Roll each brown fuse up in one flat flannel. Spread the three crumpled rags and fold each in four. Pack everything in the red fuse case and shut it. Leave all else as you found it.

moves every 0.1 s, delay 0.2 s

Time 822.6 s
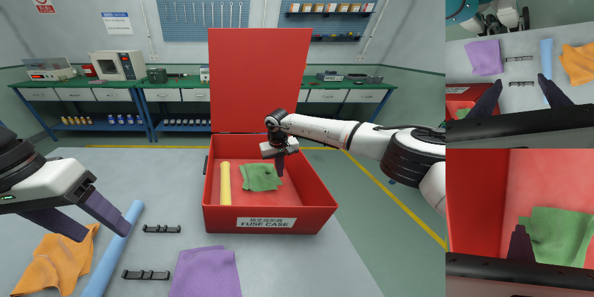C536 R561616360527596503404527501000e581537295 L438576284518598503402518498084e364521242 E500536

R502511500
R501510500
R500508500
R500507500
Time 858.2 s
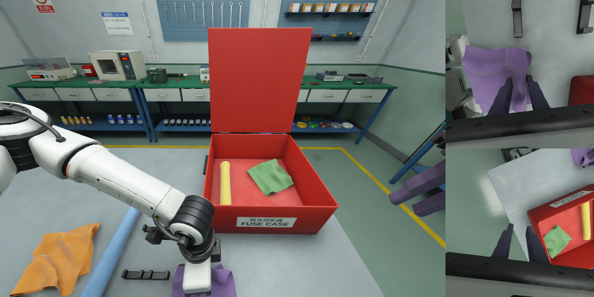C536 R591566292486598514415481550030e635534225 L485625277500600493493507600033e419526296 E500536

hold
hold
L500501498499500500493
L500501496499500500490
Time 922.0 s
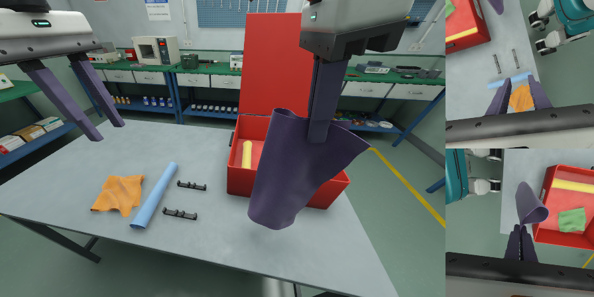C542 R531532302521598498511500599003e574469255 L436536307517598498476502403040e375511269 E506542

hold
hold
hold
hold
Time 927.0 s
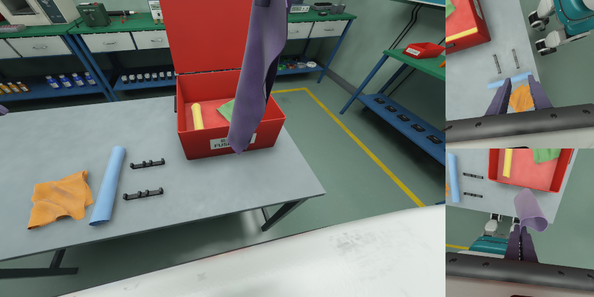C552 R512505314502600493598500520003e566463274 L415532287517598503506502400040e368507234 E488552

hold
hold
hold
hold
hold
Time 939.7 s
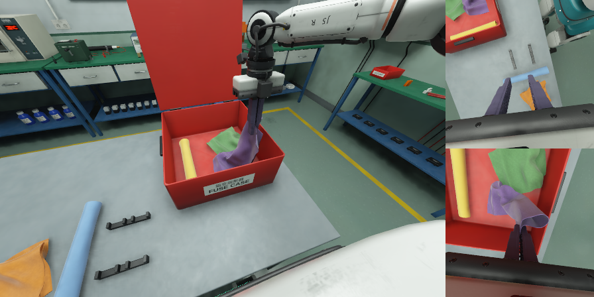C545 R524577346503599490595500531003e581499307 L410535277517598505516502401040e369510218 E482545

hold
R501501500
hold
R500500500
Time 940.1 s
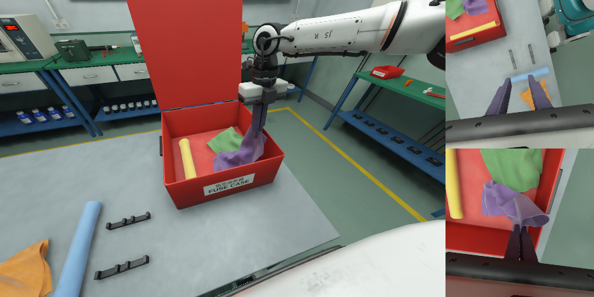C545 R527580347503599490595500530003e584502308 L410534277517598505516502401040e369510218 E482545

hold
hold
hold
hold
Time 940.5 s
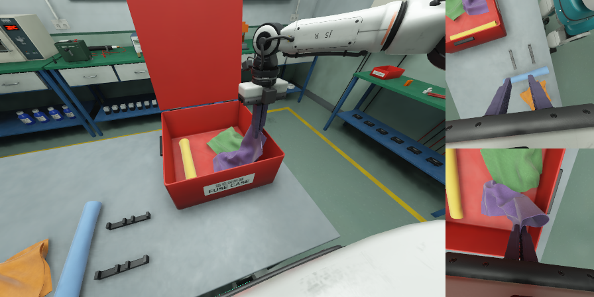C545 R527580347503599490595500530003e584502308 L410534277517598505516502401040e369510218 E482545

R494491499
R488482497
R485476495
R484475494
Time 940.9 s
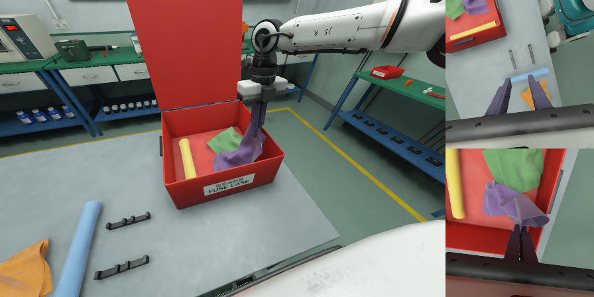C545 R524576346503599490595500530003e582501308 L410534277517598505516502401040e369510218 E482545

R481473494
R480472494
R477470493
R475469492
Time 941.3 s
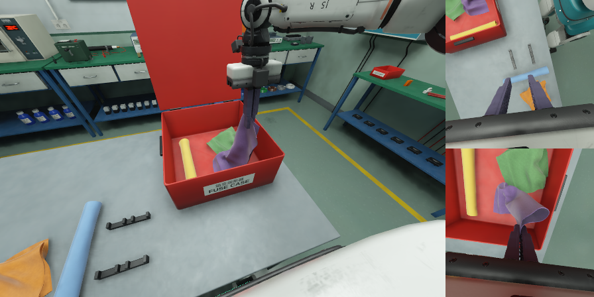C545 R516564343503599490595500531003e576496307 L410534277517598505516502401040e369510218 E482545

R473468491
R471468491
R472470491e473486494
R475474491e474487494
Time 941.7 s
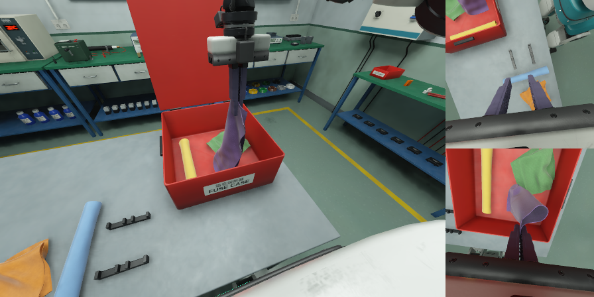C545 R504550340503599490595500530003e565490306 L410534277517598505516502401040e369510218 E482545

R478478493
R480482494
R482485494
R484486495
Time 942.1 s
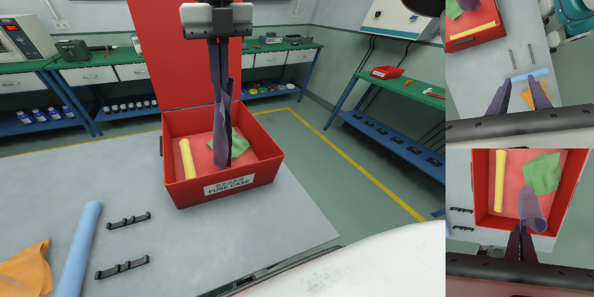C545 R494540336503599490595500530003e555486304 L410535277517598505516502401040e369510218 E482545

R487489496
R490492497
R494496498
hold
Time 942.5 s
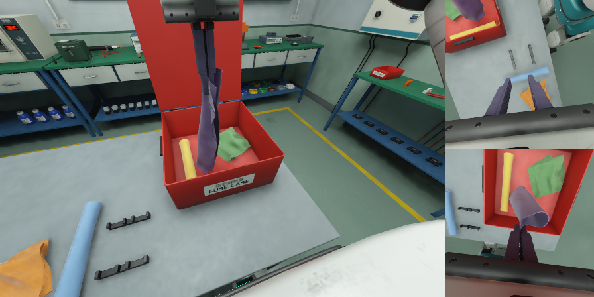C545 R488535335503599490595500530003e548485302 L410535277517598505516502401040e369510218 E482545

R500500500
hold
hold
hold
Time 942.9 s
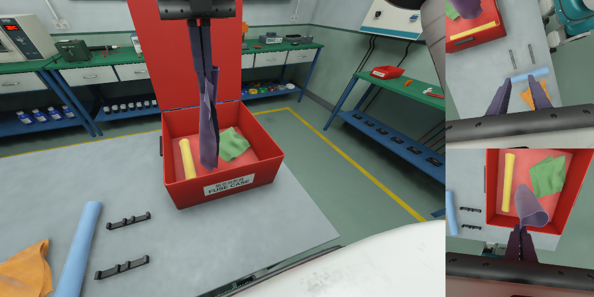C545 R488535334503599490595500530003e547485302 L410535277517598505516502401040e369510218 E482545

hold
hold
hold
hold
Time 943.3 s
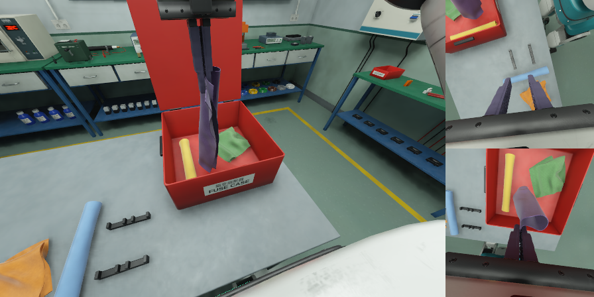C545 R488535334503599490595500530003e547485302 L410535277517598505516502401040e368510218 E482545

hold
hold
hold
hold
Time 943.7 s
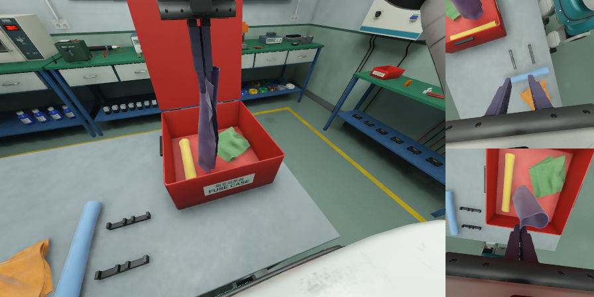C545 R488535334503599490595500530003e547485302 L410535277517598505516502401040e369510218 E482545

hold
R496509499
R493519498
R493522498
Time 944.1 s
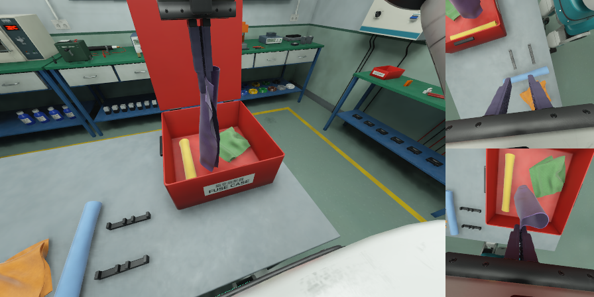C545 R487536334503599490595500530003e547486303 L410535277517598505516502401040e368510218 E482545

R496520499
R505517501
R516514505
R529512510
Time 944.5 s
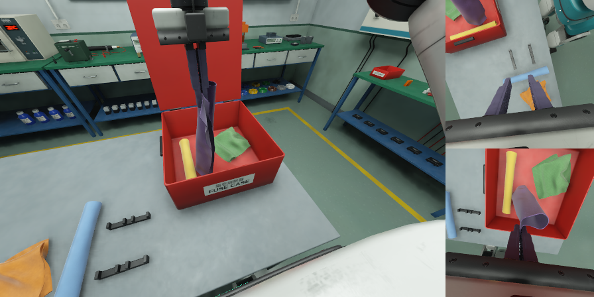C545 R486545334504599490595500530003e549488305 L410535277517598505516502401040e369510218 E482545

R539512513
R544513514e537504501
R546515514e537505499
R545519514e536509500
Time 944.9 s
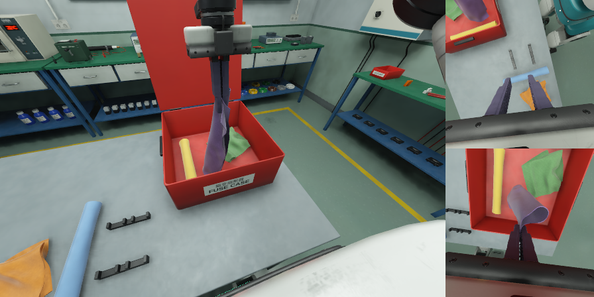C545 R502551339503599490595500530003e563490306 L410535277517598505516502401040e368510218 E482545

R543523514e533512500
R538529512
R531534510
R524536508
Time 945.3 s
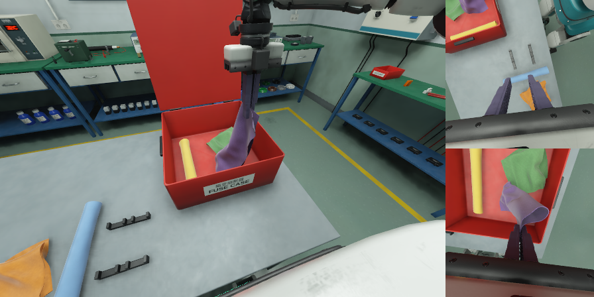C545 R521561345503599490595500530003e578495306 L410535277517598505516502401040e368510218 E482545

R517535505
R509532503
R504526501
R501515500
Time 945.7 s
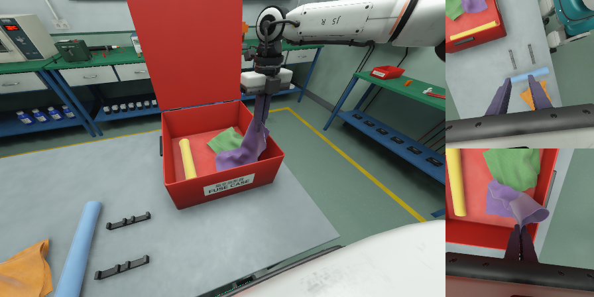C545 R528577347503599490595500531003e585502307 L410535277517598505516502401040e368510218 E482545

hold
R500500500
hold
hold
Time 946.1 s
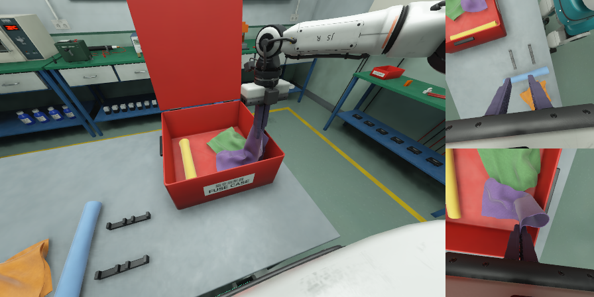C545 R529581347503599490595500530003e585504308 L410535277517598505516502401040e369510218 E482545

hold
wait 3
R495488499
R488476497
R481467494e486483497
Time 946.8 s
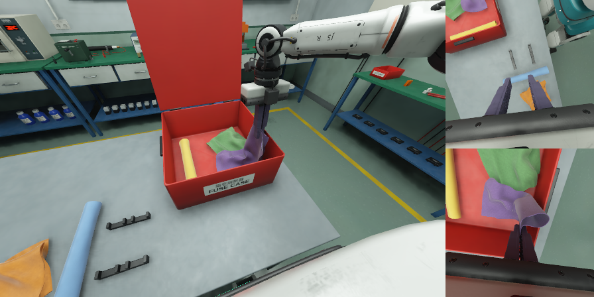C545 R528579347503599490595500530003e584503307 L410535277517598505516502401040e368510218 E482545

R476463492e481480497
R472460491
R469460490
R466462489
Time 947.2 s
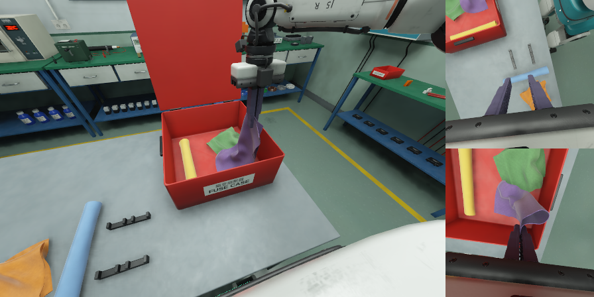C545 R518563344503599490595500530003e577495306 L410535277517598505516502401040e368510218 E482545

R463463488
R460466487
R457470486
R456474486
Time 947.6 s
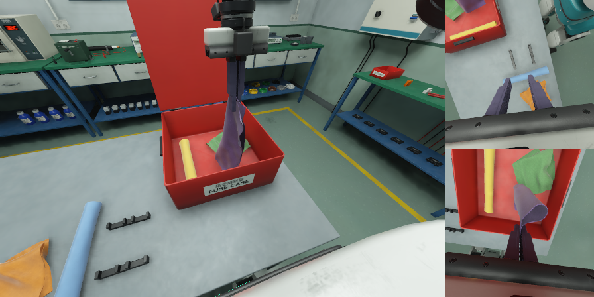C545 R502547339503599490595500530003e562489305 L410535277517598505516502401040e368510218 E482545

R456477486
R457484486
R459492487
R465499489e466502491
